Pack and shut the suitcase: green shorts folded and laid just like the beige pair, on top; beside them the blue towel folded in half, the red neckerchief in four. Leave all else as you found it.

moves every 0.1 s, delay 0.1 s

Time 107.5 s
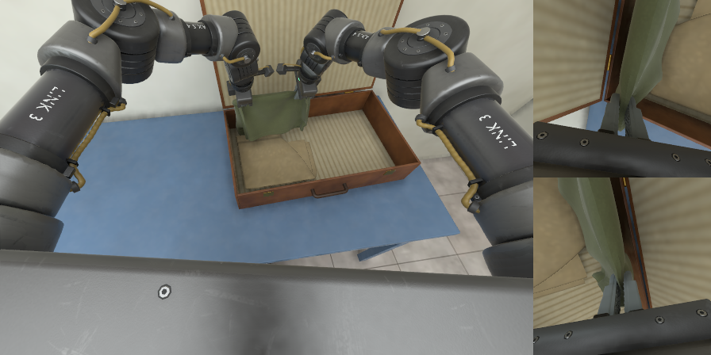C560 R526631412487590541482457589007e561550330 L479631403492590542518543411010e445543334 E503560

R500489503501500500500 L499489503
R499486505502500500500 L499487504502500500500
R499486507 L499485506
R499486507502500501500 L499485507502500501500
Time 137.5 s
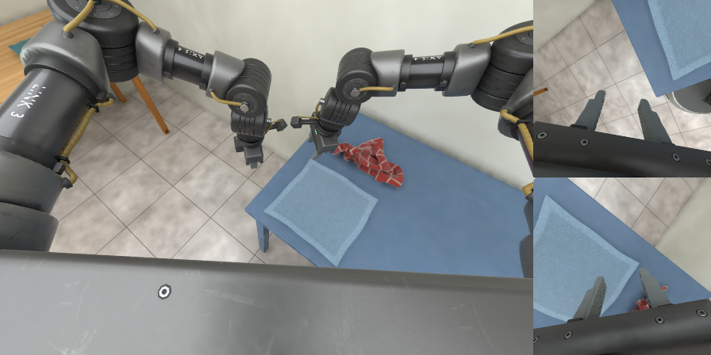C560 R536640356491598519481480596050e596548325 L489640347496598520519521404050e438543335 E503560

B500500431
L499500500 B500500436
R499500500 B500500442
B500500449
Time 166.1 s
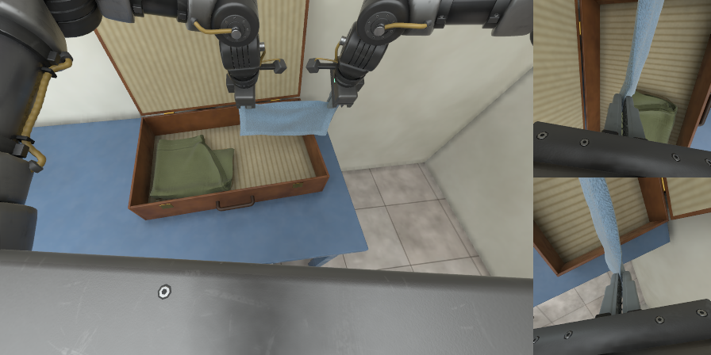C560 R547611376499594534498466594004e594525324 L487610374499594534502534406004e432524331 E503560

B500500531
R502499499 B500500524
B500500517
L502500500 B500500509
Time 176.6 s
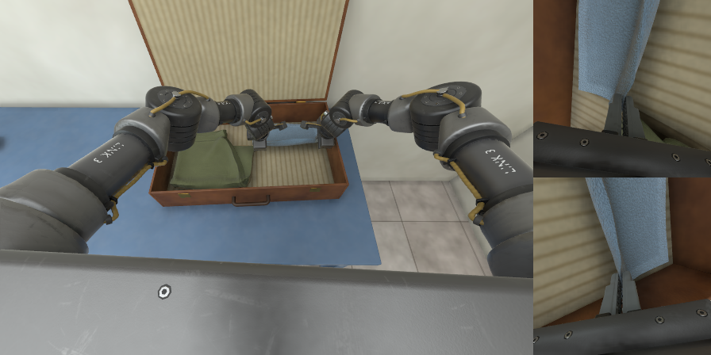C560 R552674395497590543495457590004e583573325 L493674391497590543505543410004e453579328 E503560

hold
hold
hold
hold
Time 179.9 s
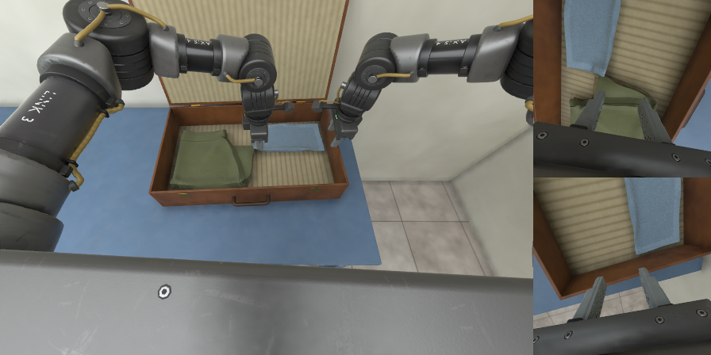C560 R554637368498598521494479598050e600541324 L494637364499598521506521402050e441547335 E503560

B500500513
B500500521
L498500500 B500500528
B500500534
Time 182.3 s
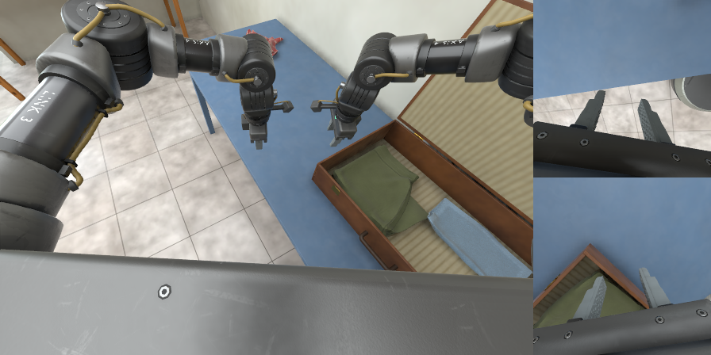C560 R553637368498598520494480598050e603541320 L493637364499598521507521402050e444547336 E503560

B500500579
B500500577
R500499500 B500500571
B500500568
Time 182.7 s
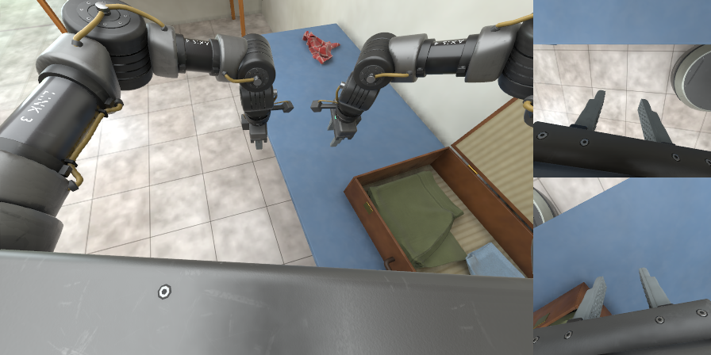C560 R553637368498598520494480598050e599541324 L493637364499598521507521402050e440547335 E503560

R501499499 B500500562
L501499499 B500500557
B500500550
R501500500 L502500500 B500500545
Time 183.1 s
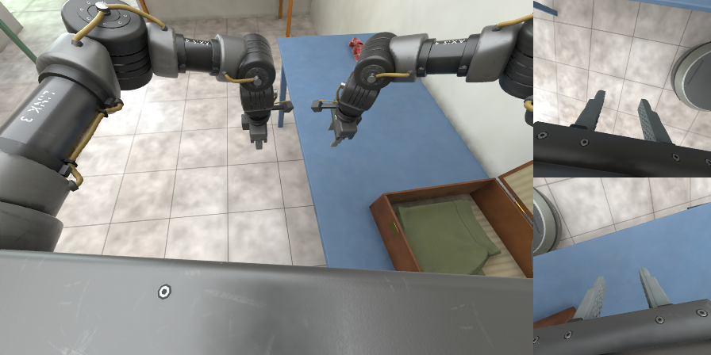C560 R553637368498598520494479598050e600541324 L494637364499598521507521402050e441547335 E503560

L501500500 B500500539
B500500533
R501500499 B500500525
L501500500 B500500518
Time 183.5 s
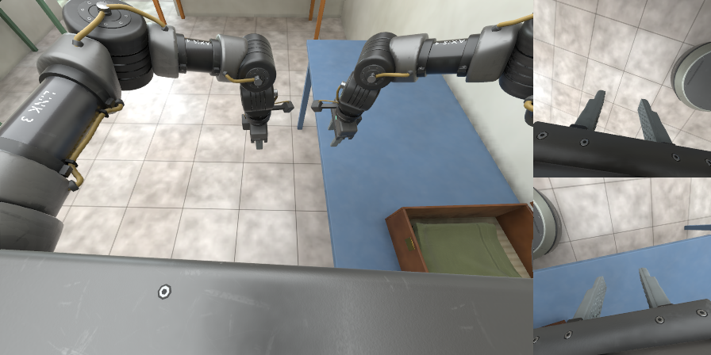C560 R554637368499598520494479598050e601541323 L494637364499598521507521402050e442547335 E503560

R502500499 L502500500500501500500 B500500511
hold
B502500500
B506500500
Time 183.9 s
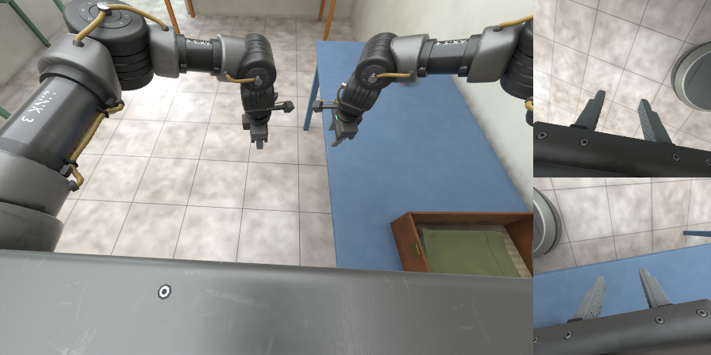C560 R554637368498598521494479598050e600541324 L494637364499598521506521402050e441547335 E503560

L500500500 B510500500
B515500500
B519500500
B523500500
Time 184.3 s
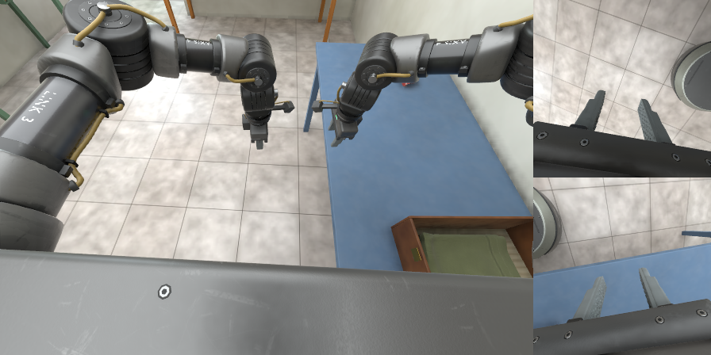C560 R554637368498598521494479598050e600541323 L494637364499598521506521402050e441547334 E503560

B526500500
B530500500
L500500500 B535500500
B538500501
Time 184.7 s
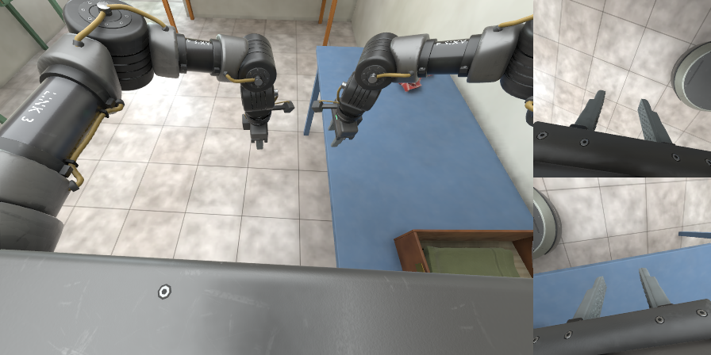C560 R554637368498598521494479598050e600541324 L494637364499598521506521402050e441547335 E503560

B542500501
B545500501
B549500500
B551500501
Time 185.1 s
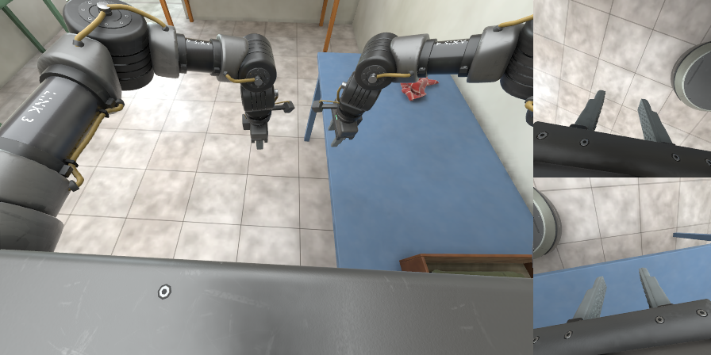C560 R554637368498598521494479598050e600541324 L494637364499598521506521402050e441547335 E503560

B555500501
B557500501
B561500501
B562500501
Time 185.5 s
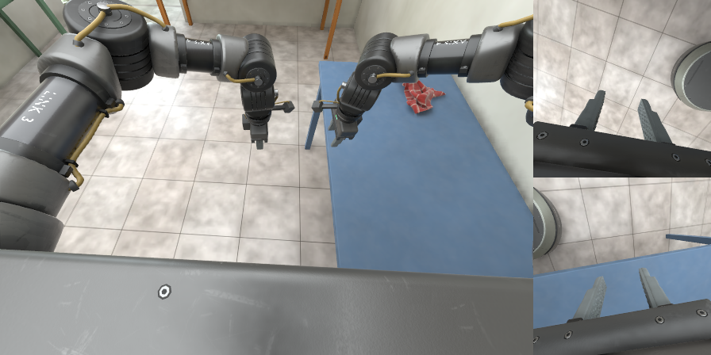C560 R554637368498598521494479598050e600541324 L494637364499598521506521402050e441547335 E503560

B565500501
B567500501
B569500501
B571500501
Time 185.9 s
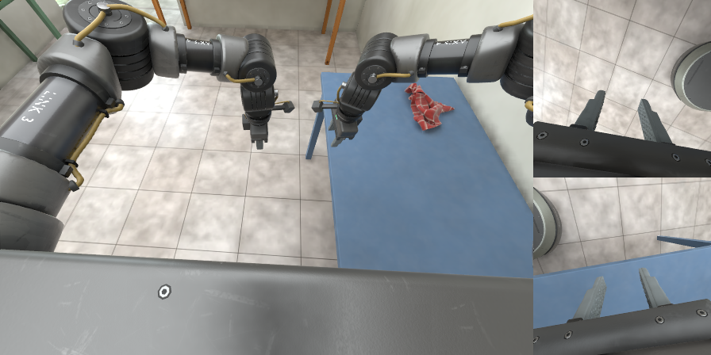C560 R554637368498598521494479598050e600541324 L494637364499598521506521402050e441547335 E503560

B572500501
B574500501
B575500501
B576500501
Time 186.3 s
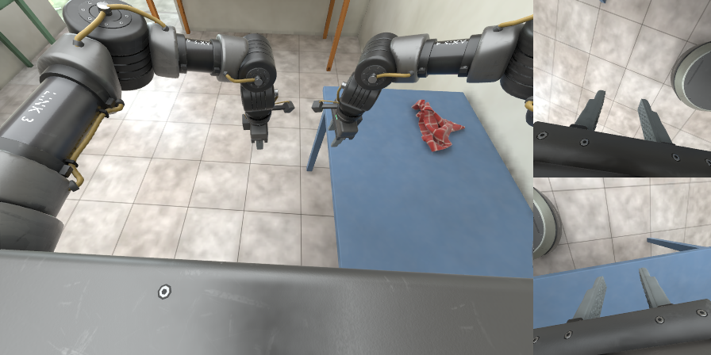C560 R554637368498598521494479598050e600541320 L494637364499598521506521402050e441547331 E503560

B576500501
B577500501
B577500501
B577500501
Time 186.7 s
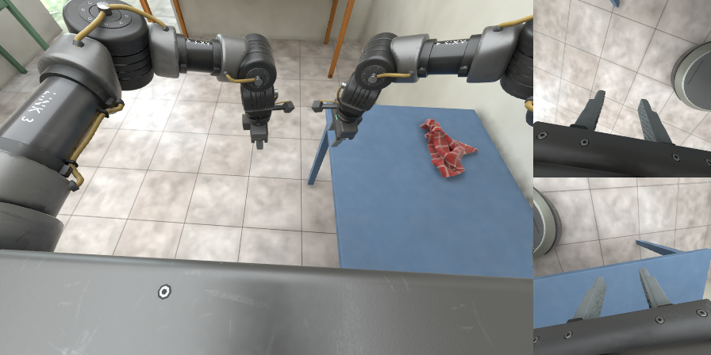C560 R554637368498598521494479598050e600541324 L494637364499598521506521402050e441547335 E503560

B575500502
B574500502
R500499499 B574500501
B575500501
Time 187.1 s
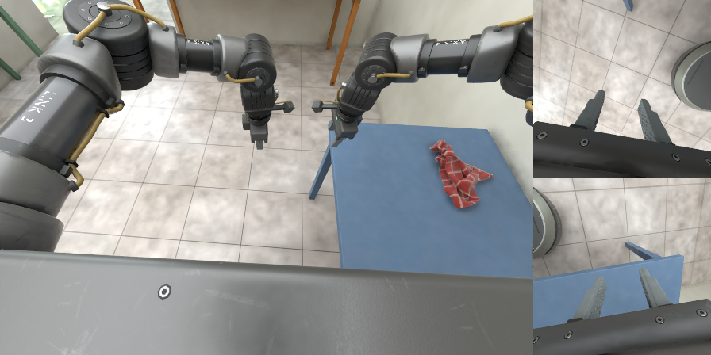C560 R554637368498598521494479598050e600541324 L494637364499598521506521402050e441547335 E503560

B571500501
B571500501
B569500501
B567500501
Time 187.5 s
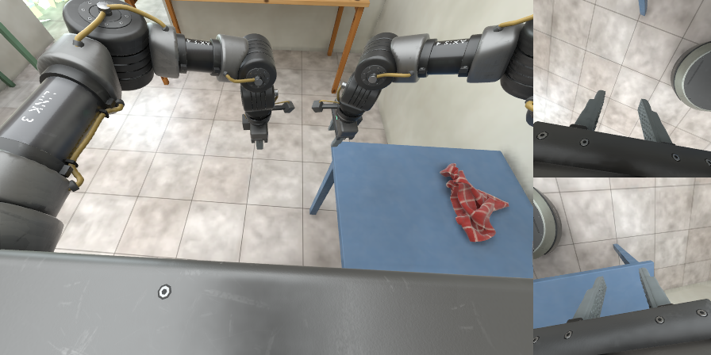C560 R554637367498598520494480598050e600541323 L494637364499598520506520402050e441547334 E503560

B565500501
B563500501
B560500501
B557500501
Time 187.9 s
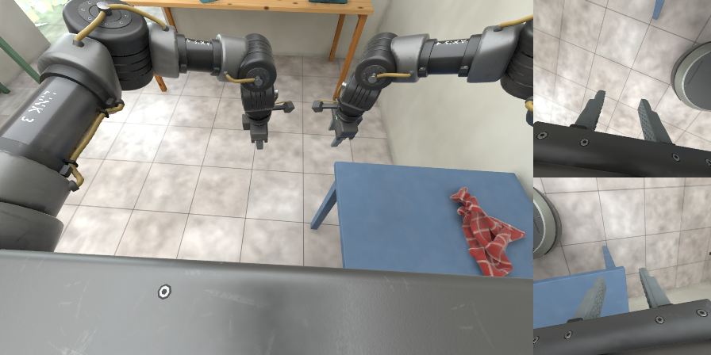C560 R554637367498598520494480598050e600541323 L494637364499598520506520402050e441547334 E503560

B554500501
B551500501
B548500501
B545500501
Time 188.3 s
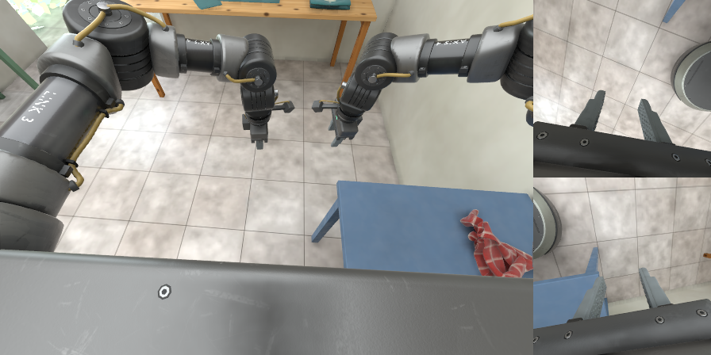C560 R554637368498598521494479598050e600541323 L494637364499598521506521402050e441547335 E503560

B541500500
B538500500
B534500500
B530500501
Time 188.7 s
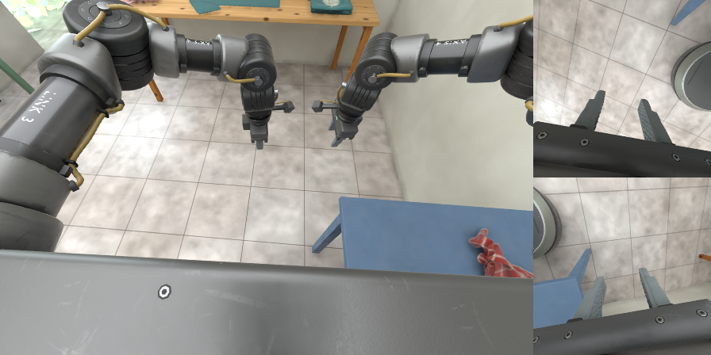C560 R554637367498598520494480598050e600541323 L494637364499598520506520402050e441547334 E503560

B526500501
B522500500
B518500500
B515500500
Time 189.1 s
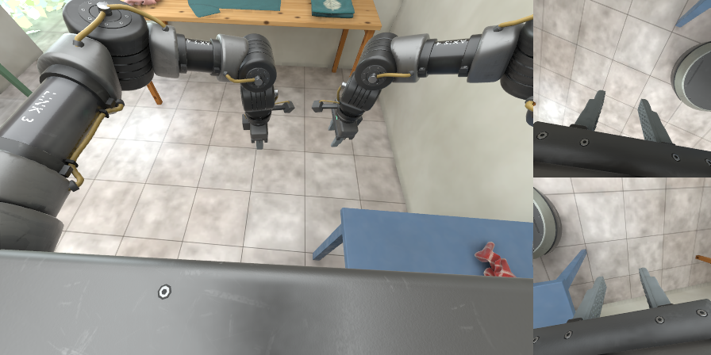C560 R554637367498598520494480598050e600541322 L494637364499598520506520402050e441547333 E503560

B510500500
B506500500
B502500499
B500500494
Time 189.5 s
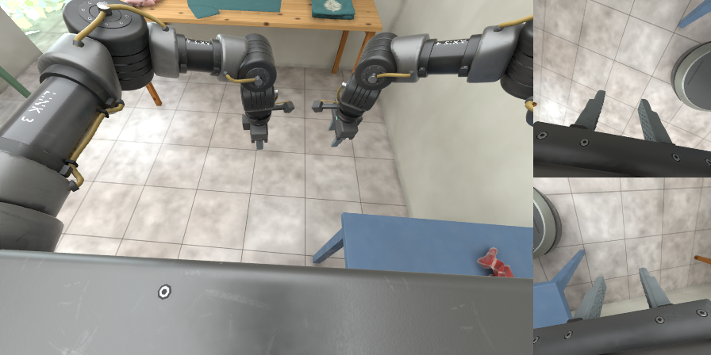C560 R554637367498598520494480598050e600541323 L494637364499598520506520402050e441547334 E503560

B499500487
B500500479
R502500500 L502500500 B500500471
B500500464
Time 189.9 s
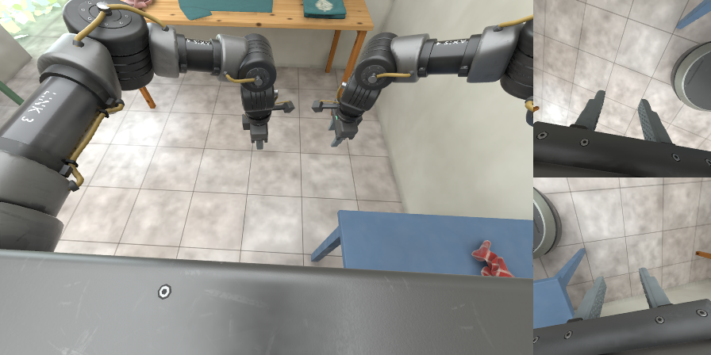C560 R554637368499598521494479598050e599541325 L494637364499598521506521402050e440547334 E503560

B500500457
L501499499 B500500451
R501500499 B500500445
R501500499 B500500439
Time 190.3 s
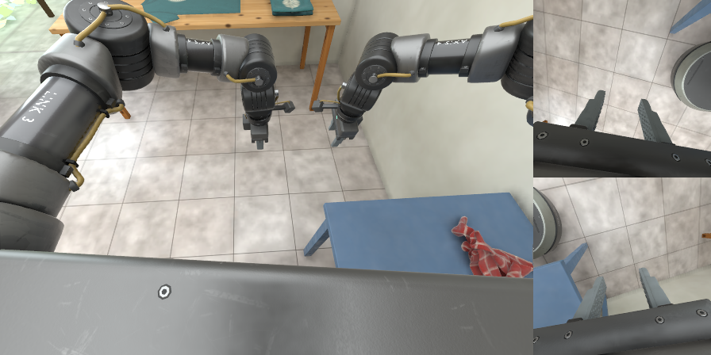C560 R554637368498598521494479598050e601541323 L494637364499598521506521402050e441547335 E503560

R501500499500501500500 L501500500 B500500433
B500500428
B500500423
L501499499 B500500421
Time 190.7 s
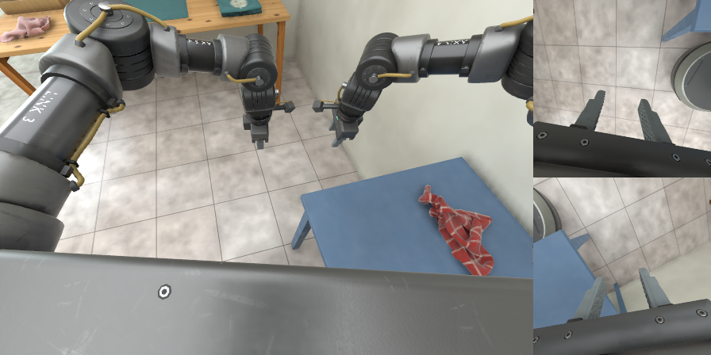C560 R554637367499598520495479598050e598541326 L495637364499598520506520402050e438547333 E503560

B500500417
R501500499 B500500415
R501500499 B500500414
B500500412
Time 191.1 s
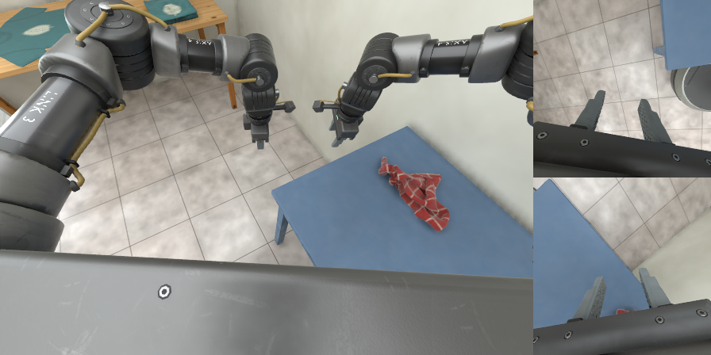C560 R555637367499598520494479598050e601541323 L495637364499598520506520402050e441547335 E503560

B500500409
B500500411
B499500412
B499500415
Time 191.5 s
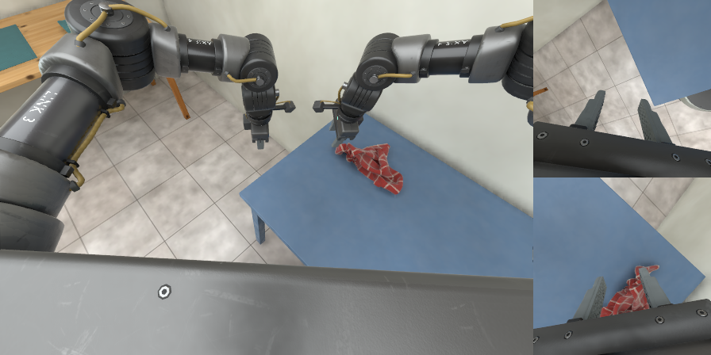C560 R555637367499598520494479598050e597541326 L495637364499598520506520402050e438547333 E503560

B500500415
B500500419
B500500421
B500500427
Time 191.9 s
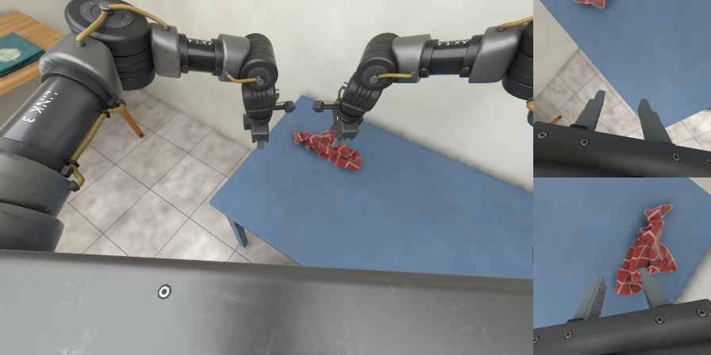C560 R555637367499598520494479598050e601541323 L495637364499598520506520402050e441547335 E503560

B500500431
R499499500 B500500436
B500500442
B500500449
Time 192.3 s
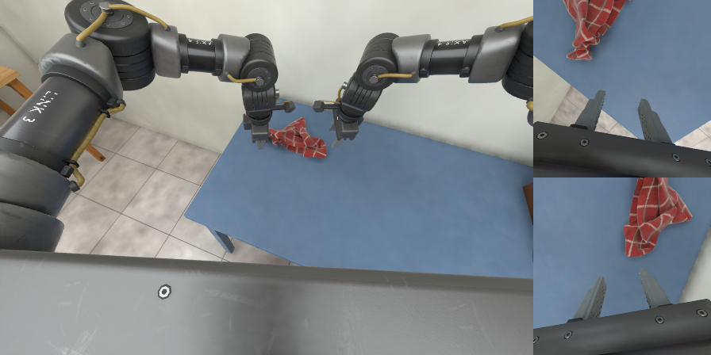C560 R554637367498598521494479598050e600541323 L495637364499598521506521402050e441547335 E503560

L498500500 B500500455
R499500500 B500500461
B500500469
R498500500 B500500476
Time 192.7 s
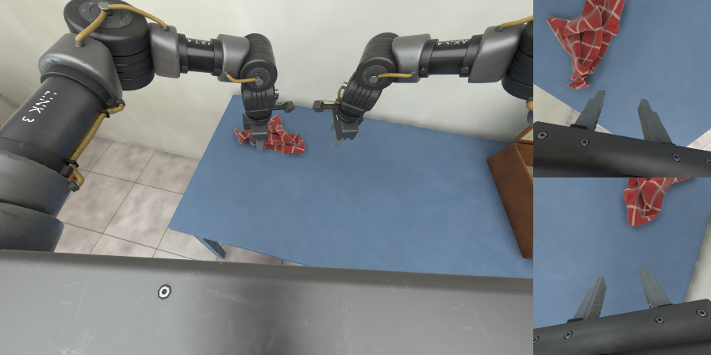C560 R554637367499598521494479598050e600541323 L494637364499598521506521402050e441547335 E503560

B500500484
R498499500500499500500 L498500500 B500500491
hold
hold
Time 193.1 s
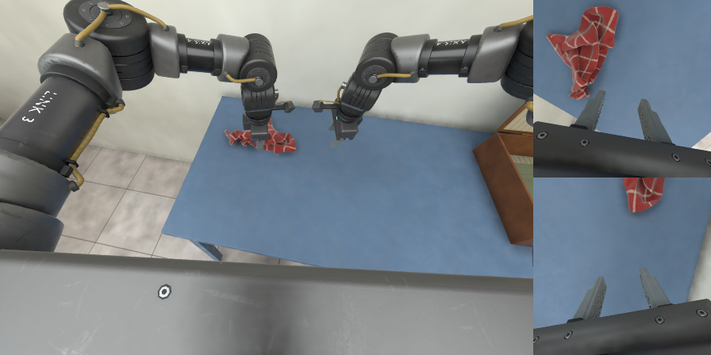C560 R554637368498598521494479598050e600541323 L494637364499598521506521402050e441547335 E503560

hold
R500500500
hold
hold
B501500500
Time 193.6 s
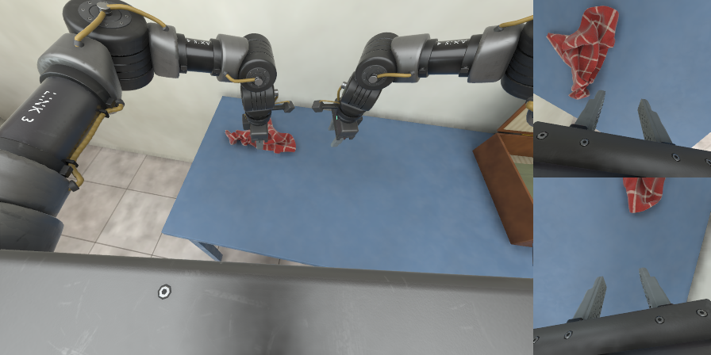C560 R554637368498598521494479598050e600541323 L494637364499598521506521402050e441547335 E503560

B510500500
B524500500
B539500500
B549500500
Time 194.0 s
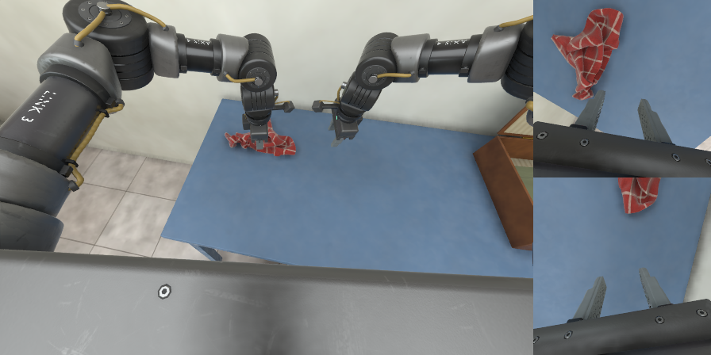C560 R554636368498598521494479597050e600541326 L494636365499598521506521402050e441547337 E503560

B553500500
B550500500
B541500500
B527500500
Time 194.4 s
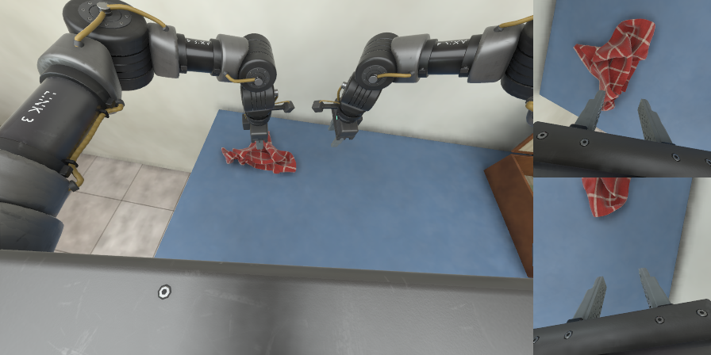C561 R554638367498598520494480598050e600541322 L494638363499598520506520402050e441547333 E503560

hold
hold
hold
hold
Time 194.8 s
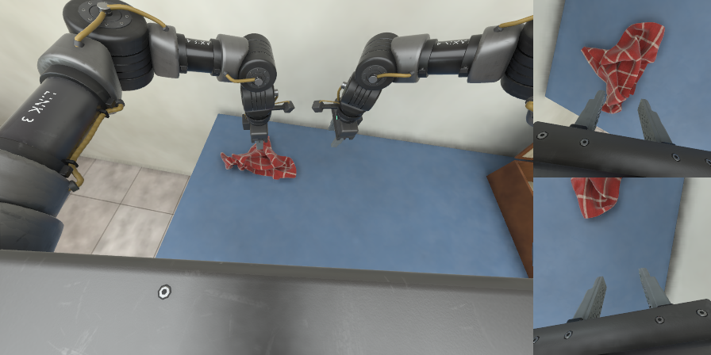C560 R554637368498598521494479598050e600541324 L494637364499598521506521402050e441547336 E503560

hold
hold
hold
hold
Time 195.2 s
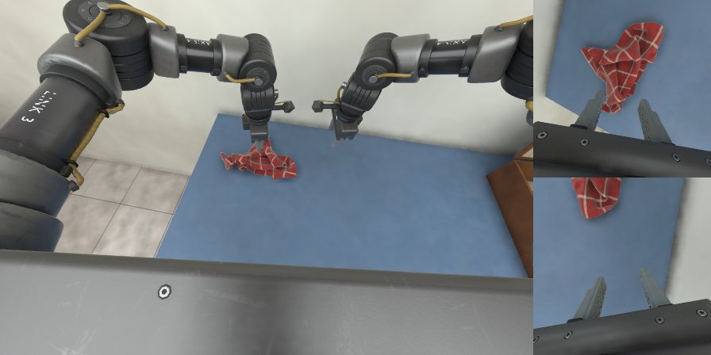C560 R554637367498598520494480598050e600541323 L494637364499598520506520402050e441547334 E503560

hold
L500500501501502501500
L500501505501504502500
L500502508501507503500
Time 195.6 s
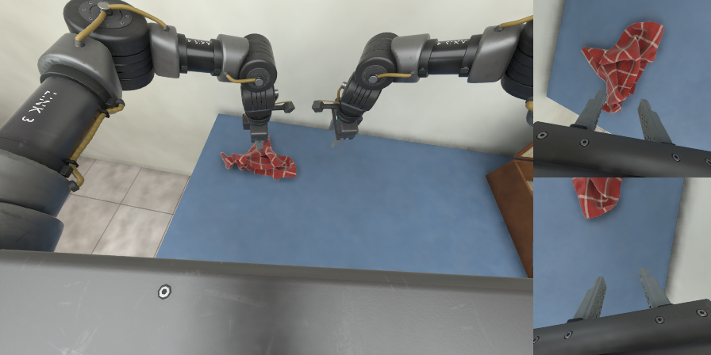C560 R554637368498598521494479598050e600541323 L494637365498598521503521402050e442547335 E503560

L501502509502509503500
L501503511503511504500
L500504512503513505503
L500505513503514505500
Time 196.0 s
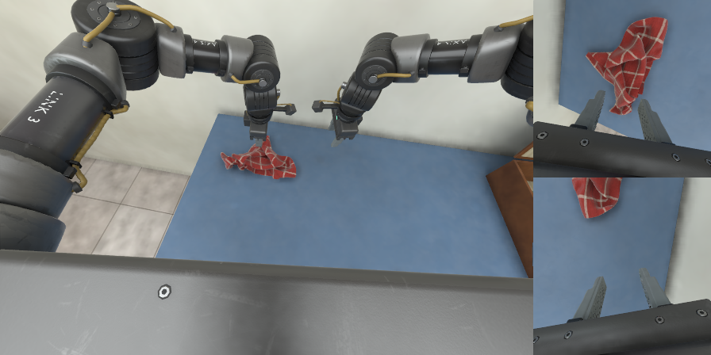C560 R554637368498598521494479598050e600541323 L494638369496597524489524403050e444547335 E503560

L501505513503514505500
L501506514504513505500
L501506513504513505500
L500507512503514505500
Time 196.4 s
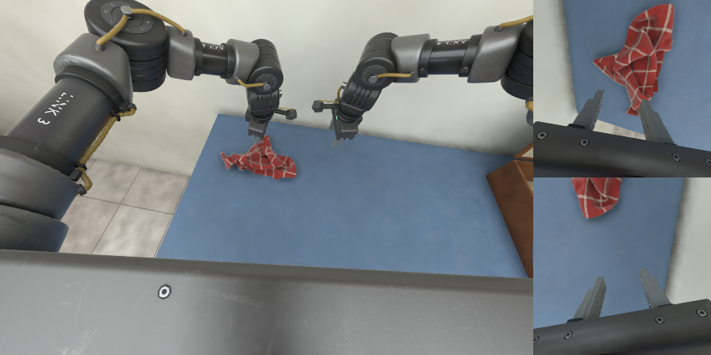C560 R554637368498598521494479598050e600541323 L494641374494595530469526409053e447547334 E503560

L500507512503514505500
L501508512504513505500
L501508512504513505503
L501509511503514505500
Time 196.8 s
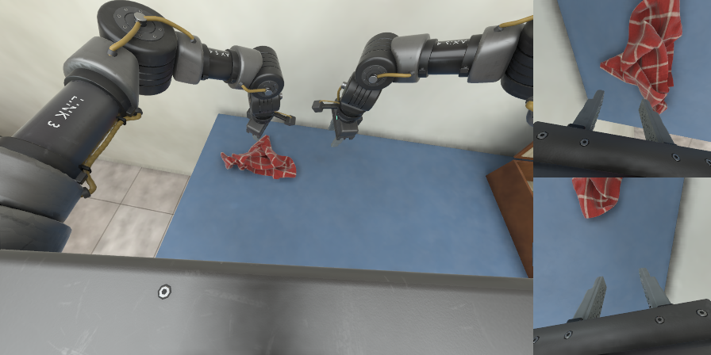C560 R554637368498598521494479598050e600541323 L495644380494593536448527419054e451549334 E503560

L500508511503514505500
L501509511504513505500
L502509512504513505500
L501510511503514505500
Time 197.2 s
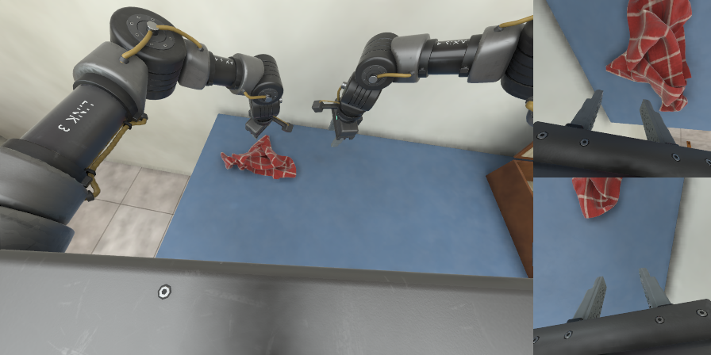C560 R554637368498598521494479598050e600541323 L495648385494591541431526432056e453551333 E503560

L501510511503514505500e501509499
L501510510504513505500e500510499
L501510510504513505503e500512499
L501511510503514505500e499516500
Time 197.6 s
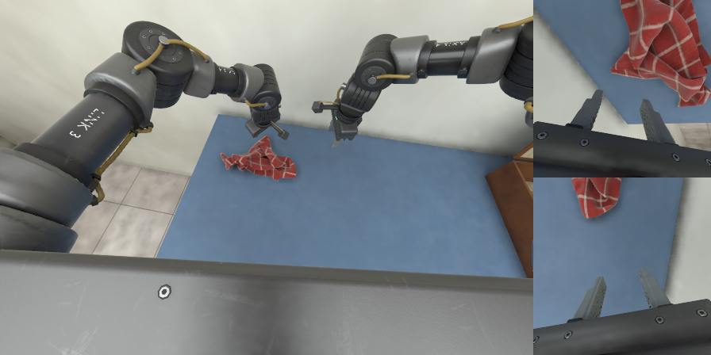C560 R554638368498598521494479598050e600542323 L496653389496589546418523448056e454556333 E503560

L501511511503514505500e496514499
L501511510503514505500e498512499
L502510510504513505500e499511498
L502513509504513505500e499516498
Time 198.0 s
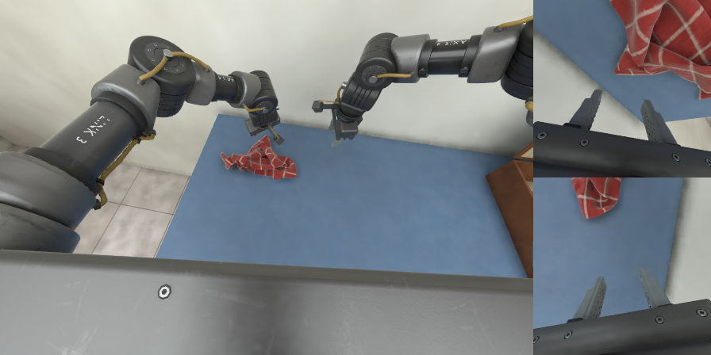C560 R554637368498598521494479598050e600541323 L496657393499587549409519464059e453559333 E503560

L502513509504514505500e496516498
L501514509503514505500e497517498
L501514509503514505500e499517498
L501515509504513505500e501516497
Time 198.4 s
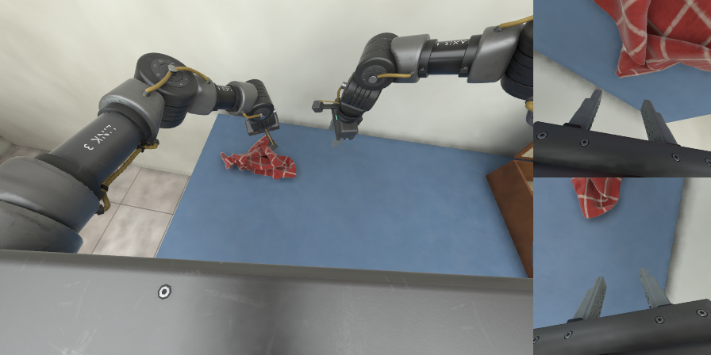C560 R554637368498598521494479598050e600541323 L497663397503584554402512486059e453567331 E503560

L502516508504514505503e500516496
L502517507503514505500e502519496
L501519508503514505500e501522494
L501521507503513505500e502524492
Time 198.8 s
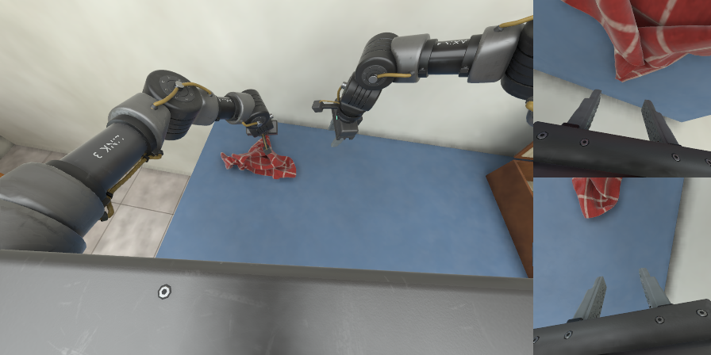C560 R554637368498598521494479598050e600541323 L497670400507582556400505506062e453575329 E503560

L502521507503512505500e505524490
L502521505503508503500e507525489
L502520504e510525488
L501516503e512521488
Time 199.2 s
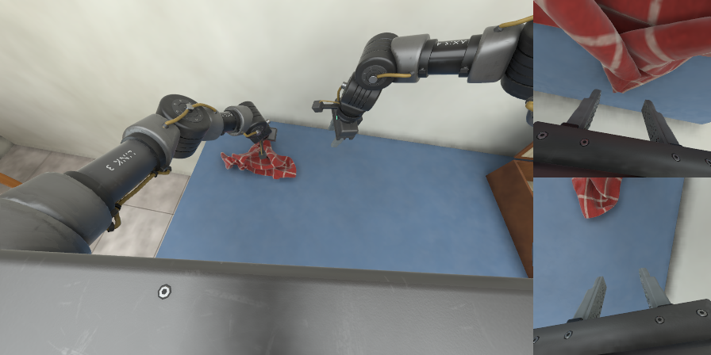C560 R554637368498598521494479598050e600541323 L498678403510581558402500518062e455583326 E503560

L500512502500500500500
L500506501
hold
hold
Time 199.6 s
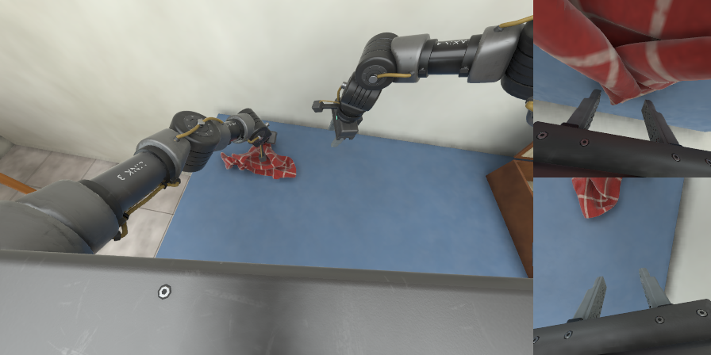C560 R554637368498598521494479598050e600541323 L498682403510581558402500518062e460589322 E503560

hold
L500500500
L500501500
L500502500
L500502500
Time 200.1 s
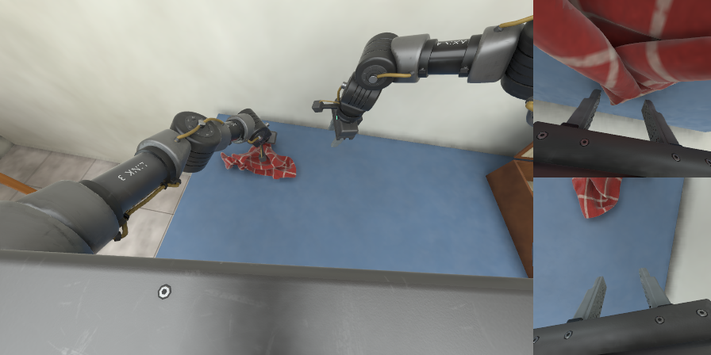C560 R554637368498598521494479598050e600541323 L498682403510581558402500518062e460590322 E503560

L500502500
L500502499
L500502499
L500502500
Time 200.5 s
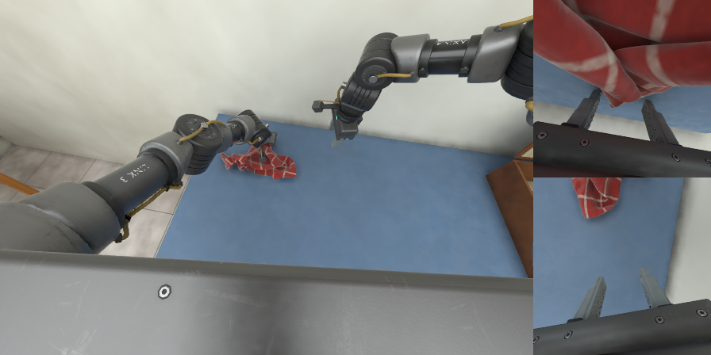C560 R554637368498598521494479598050e600541323 L498683403510581558402500518062e461591321 E503560

L500502500500500500491
hold
hold
hold
